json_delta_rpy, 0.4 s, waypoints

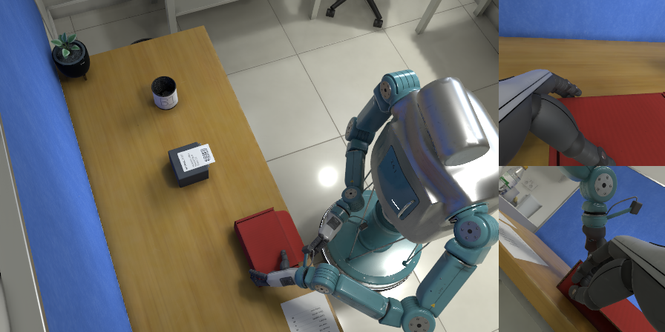R 440 94 44, 62 34 -70, 62 34 71, 7, tips 16 39 123, 21 59 124, 4 64 125. L 601 94 79, 7 -69 -72, -96 -24 14, 96, tips 17 13 123, 21 -107 124, 4 -106 125. Base. Camera 860 402 1600, -18 -39 -90, -95 31 6

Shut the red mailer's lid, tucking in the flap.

{"right": {"position": {"x": -1.5, "y": -1.0, "z": -13.1}, "rotation": {"roll": -0.1, "pitch": 0.5, "yaw": 0.0}, "grip": 0.00, "thumb": {"thumb_x": 0.3, "thumb_y": 6.7, "thumb_z": -1.4}, "index": {"index_x": -1.0, "index_y": -4.4, "index_z": -1.2}, "middle": {"middle_x": 0.1, "middle_y": -5.3, "middle_z": -0.8}}, "left": {"position": {"x": 1.1, "y": 0.9, "z": 0.9}, "rotation": {"roll": 0.0, "pitch": 3.4, "yaw": 0.0}, "thumb": {"thumb_x": -5.1, "thumb_y": -2.0, "thumb_z": -0.1}, "index": {"index_x": 0.0, "index_y": 1.2, "index_z": 0.2}, "middle": {"middle_x": 0.1, "middle_y": 0.4, "middle_z": -0.7}}, "base": {"forward": 0.0, "left": 0.1, "turn_left": 0.0}}
